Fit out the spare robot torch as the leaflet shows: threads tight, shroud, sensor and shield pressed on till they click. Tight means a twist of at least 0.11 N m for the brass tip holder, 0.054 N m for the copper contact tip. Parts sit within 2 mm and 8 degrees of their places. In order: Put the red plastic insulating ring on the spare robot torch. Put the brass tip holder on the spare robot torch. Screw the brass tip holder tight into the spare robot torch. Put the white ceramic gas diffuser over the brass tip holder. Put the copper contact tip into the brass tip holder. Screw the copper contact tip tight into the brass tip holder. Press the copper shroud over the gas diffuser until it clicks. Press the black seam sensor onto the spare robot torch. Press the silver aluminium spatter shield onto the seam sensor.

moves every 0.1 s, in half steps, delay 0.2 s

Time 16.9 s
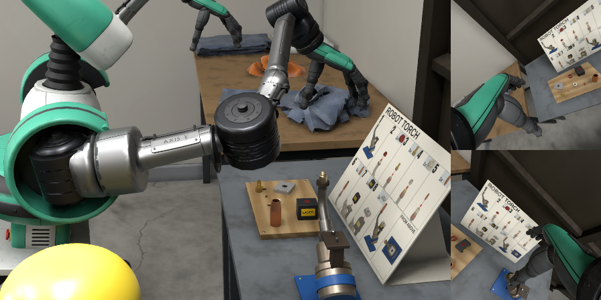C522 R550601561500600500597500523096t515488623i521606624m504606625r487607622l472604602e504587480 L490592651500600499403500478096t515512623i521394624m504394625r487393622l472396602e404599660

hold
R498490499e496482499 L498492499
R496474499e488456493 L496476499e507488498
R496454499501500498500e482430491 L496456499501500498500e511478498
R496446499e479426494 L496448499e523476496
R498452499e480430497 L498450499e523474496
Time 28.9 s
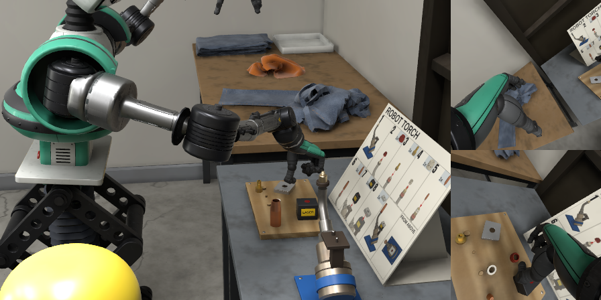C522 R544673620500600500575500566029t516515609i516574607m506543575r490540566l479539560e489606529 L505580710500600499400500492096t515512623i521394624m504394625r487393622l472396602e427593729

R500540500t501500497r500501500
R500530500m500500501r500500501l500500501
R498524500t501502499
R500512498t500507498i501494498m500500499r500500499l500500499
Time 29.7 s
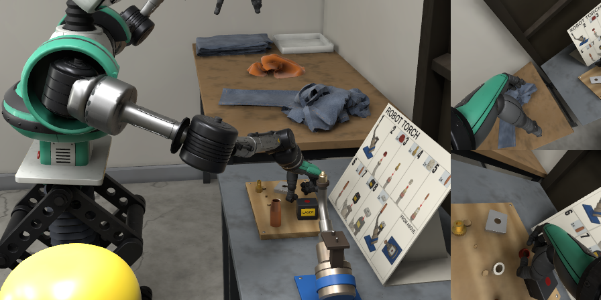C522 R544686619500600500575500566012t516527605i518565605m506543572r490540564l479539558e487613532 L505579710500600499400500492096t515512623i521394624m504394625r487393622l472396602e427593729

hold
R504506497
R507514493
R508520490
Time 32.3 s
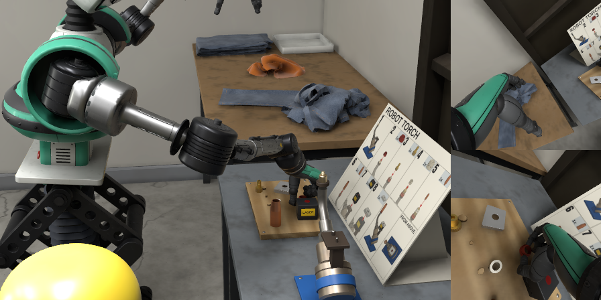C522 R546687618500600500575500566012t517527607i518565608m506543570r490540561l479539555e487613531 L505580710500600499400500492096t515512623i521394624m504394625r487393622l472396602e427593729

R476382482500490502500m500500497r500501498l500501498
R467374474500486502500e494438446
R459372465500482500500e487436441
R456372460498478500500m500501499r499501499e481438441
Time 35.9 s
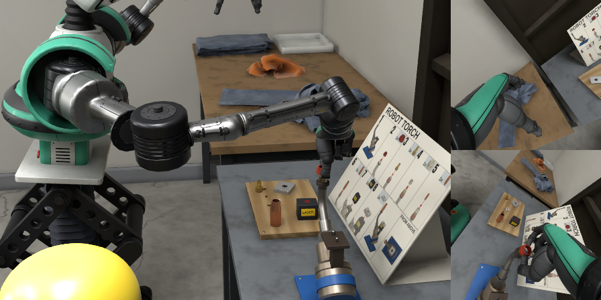C522 R546635545500600499512501599012t517528607i518565608m506544564r490542557l478541552e469594493 L505579710500600499400500492096t515512623i521394624m504394625r487393622l472396602e427592729

hold
R500502502
R500504502
R500504502498500500500
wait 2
R500498500
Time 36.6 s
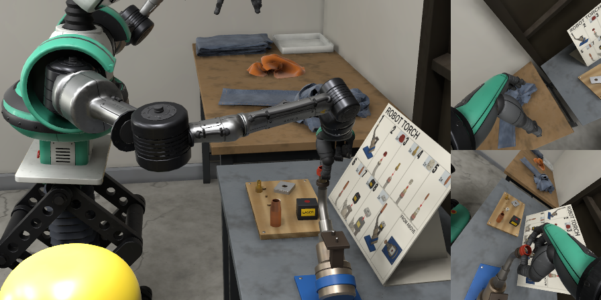C522 R546636545500600499512501599012t517528607i518565608m506544564r490542557l478541552e469594494 L505579710500600499400500492096t515512623i521394624m504394625r487393622l472396602e427592729

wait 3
R500502500502500500500
hold
R500504498
R500506498
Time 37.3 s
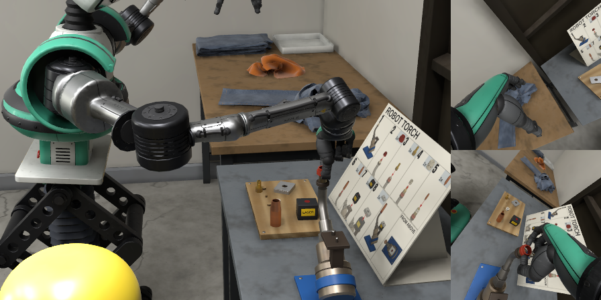C522 R546636546500600498512502599012t517528607i518565608m506544564r490542557l478541552e469594494 L505579710500600499400500492096t515512623i521394624m504394625r487393622l472396602e427592729

R498508500
R498510500
R500510500
R500510500
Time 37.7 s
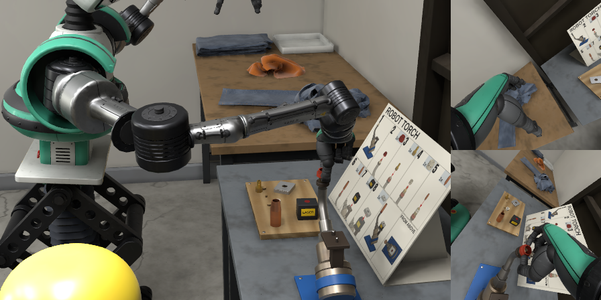C522 R546637545500600499512501599012t517528607i518565608m506544564r490542557l478541552e469594494 L505579710500600499400500492096t515512623i521394624m504394625r487393622l472396602e427592729

R500508500
R500506500
R500504500
hold
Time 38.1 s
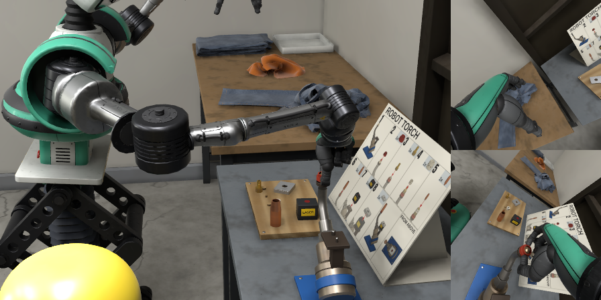C522 R546639546500600499512501599012t517528607i518565608m506544564r490542557l478541552e469595494 L505579710500600499400500492096t515512623i521394624m504394625r487393622l472396602e427592729

hold
hold
R500500500500498500500t501501499i500498499e502492500
R500498500500496500500t501500500i500499500
R500498500500494500500t500499500i500501500
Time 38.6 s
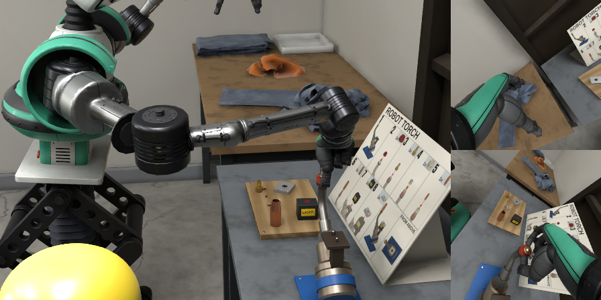C522 R546640546500600499512501599012t517528607i518565608m506544564r490542557l478541552e469595494 L505579710500600499400500492096t515512623i521394624m504394625r487393622l472396602e427592729

R500496500500494500500t499498500i500501500
R500490500t499497500i500502500
R500478500500502500500t499497500i500503499
R498468500500506500500t499494500i499507500m500499504r500499502l500500502
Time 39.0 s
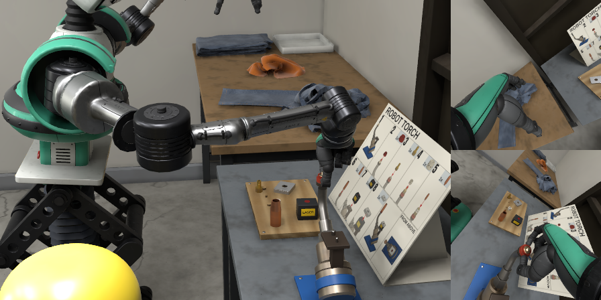C522 R546640546500600499508501600014t517526607i518566608m506544564r490542557l478541552e470594494 L505579710500600499400500492096t515512623i521394624m504394625r487393622l472396602e427593729

R498462498500506500500i499506500m500500506r501497503l500500503
R500460498500504500500t500497500i499504500m500499507r500499506l500500504
R502462500m500500506l501498505
R500468502r500500503l501498503
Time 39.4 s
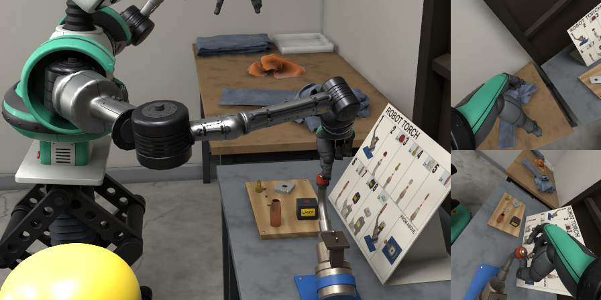C522 R546634546500600499511501599022t516521607i517572608m506544568r490540559l478541554e469593494 L505579710500600499400500492096t515512623i521394624m504394625r487393622l472396602e427593729

R500476500r500500502l501499503
R500484500m500500501r500500502
Rl500500501
Rr500500502
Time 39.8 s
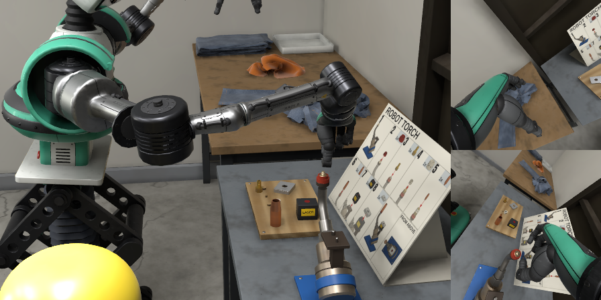C522 R546628546500600499511501599024t517520607i516574608m506544573r490540564l479539558e469591494 L505580710500600499400500492096t515512623i521394624m504394625r487393622l472396602e427593729

Rr500500501
hold
Rt500500501i500501502m500500501
Rt501496508i500507510m499501512
Rt501485516i501520517m498514535
Rt500474515i505527513m499537546
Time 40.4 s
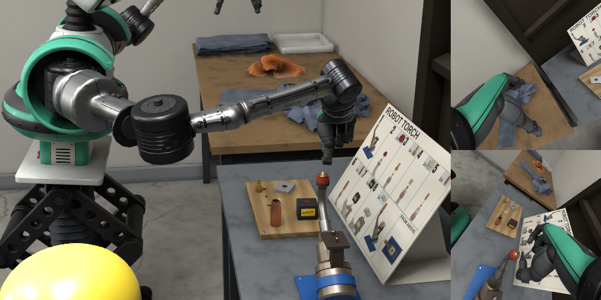C522 R546627546500600499512501599024t517520608i516574609m506543575r490540566l478539559e470591494 L505579710500600499400500492096t515512623i521394624m504394625r487393622l472396602e427593729

Rt499475508i507522506m501557537
Rt498484501i506510500m502542517
Rt498492499i503503500m501527502
Ri501501500m500512499
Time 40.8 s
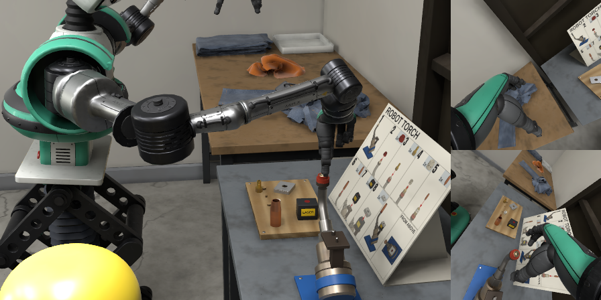C522 R546627546500600499511501599089t517493624i522604625m505588626r490540566l478539559e470591494 L505579710500600499400500492096t515512623i521394624m504394625r487393622l472396602e427593729

hold
R498498509t500507501i500494501m500492500
R492496524t500512501i500488501m500489500
R486494545500498500500t500515501i500489500m500489500
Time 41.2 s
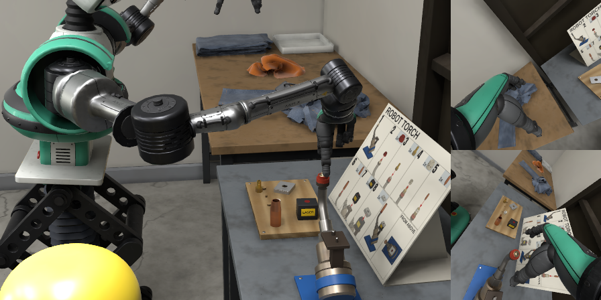C522 R546627546500600499512501599096t515488623i523605625m506606626r490540566l478539559e470591494 L505579710500600499400500492096t515512623i521394624m504394625r487393622l472396602e427593729

R482494565500496500500t500512500m500489500
R475496584500492500500t500512500i501493499m500488500e515494513
R470498599500486500500t500513500i501489500m500488500
R467504614500480500500t500513500i500488500m500488500
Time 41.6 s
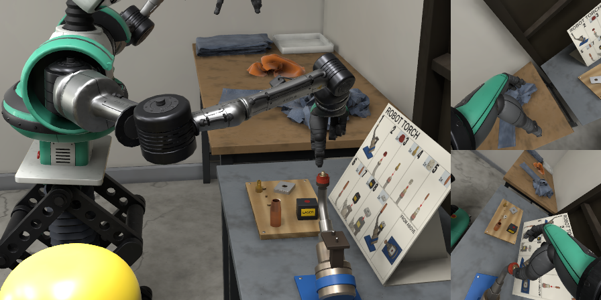C522 R543626556500600499510501600071t515505624i523591625m506590626r490540566l478539559e471591495 L505579710500600499400500492096t515512623i521394624m504394625r487393622l472396602e427593729

R464510623502474500500t500511500i500488500m500488500
R463518625502468500500t500509500i500488500m500489500e545508557
R463524625502464500500t500503500i500495500m500494500e547508564
R464532623502464500500t500502500i500494500m500496500e546512573
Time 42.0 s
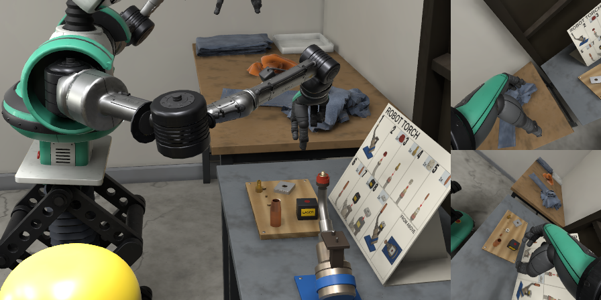C522 R536628579500600499495501600041t515519624i524577626m506574626r490540566l478539559e477591501 L505579710500600499400500492096t515512623i521394624m504394625r487393622l472396602e427593729

R464540621502464500500t500499500i500499500e543518579
R465546618502464500500t500504499i500496499m500497499r500501499l500500499e539522586
R465554617500464500500t500502500i500499500m501500500r500501500l501500500e534524595
R466562612500466500500t500502500i500498500m500499500e527528599
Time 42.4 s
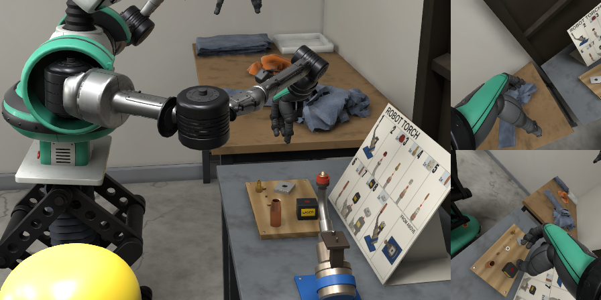C522 R530633600500600499472501596033t515522624i524570626m506569626r490540566l478539559e486594516 L505579710500600499400500492096t515512623i521394624m504394625r487393622l472396602e427593729

R467570608502470500500t500505499i499497500m500498499r500500498l500500499e519532598
R470578597502476500500t500501500i499500500m500501500r500499500l500500501e508536588
R473582584502482500500i500501500e501538579
R480584567502490500500e497538568
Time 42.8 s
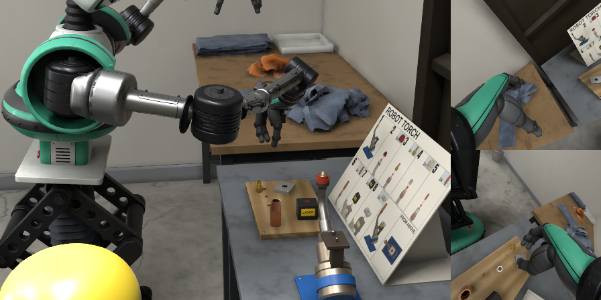C522 R522648626500600499449500586026t515526624i523567625m506567625r490541565l479539559e491599536 L505579710500600499400500492096t515512623i521394624m504394625r487393622l472396602e427592729

R485580550502494500500r500500501
R489576530t500499500
R495566515500500498500
R497552507
